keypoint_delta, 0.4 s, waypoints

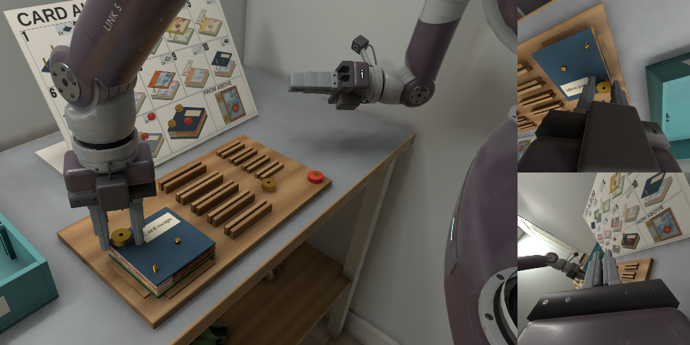R 87 302 703, -100 0 -9, -6 70 71, 8. L -153 393 389, -1 100 -1, -95 -1 -32, 31. Base. Camera 450, 4 59 81, 100 -7 0

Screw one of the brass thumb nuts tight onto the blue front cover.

R500500500501497497500503503 L500500499522500493478499509 B500500500
